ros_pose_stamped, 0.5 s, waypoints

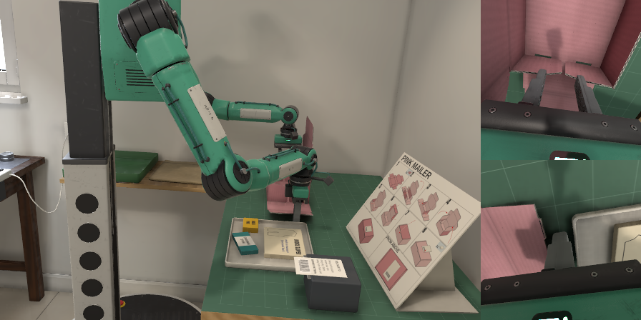R 529 -84 19, 0 -1 -100, -19 -98 1, 0. L 596 316 81, 1 -1 -100, -98 19 -2, 43. Base. Camera 134 -1263 577, 16 94 -29, 99 -15 5
right_pose: {position: {x: 0.5295, y: -0.0836, z: 0.0194}, orientation: {x: 0.996, y: -0.094, z: 0.000, w: 0.004}}
right_gripper: {position: 0.0000}
left_pose: {position: {x: 0.5963, y: 0.3163, z: 0.0815}, orientation: {x: -0.636, y: 0.771, z: -0.007, w: 0.003}}
left_gripper: {position: 0.0431}
base: {forward: 0.0000, left: 0.0000, turn_left: 0.000}

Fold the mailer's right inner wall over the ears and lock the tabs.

right_pose: {position: {x: 0.5380, y: -0.0439, z: 0.0618}, orientation: {x: 0.994, y: -0.094, z: 0.002, w: -0.055}}
left_pose: {position: {x: 0.5935, y: 0.3164, z: 0.0736}, orientation: {x: -0.637, y: 0.771, z: -0.004, w: 0.000}}
left_gripper: {position: 0.0437}
base: {forward: 0.0001, left: 0.0000, turn_left: 0.000}
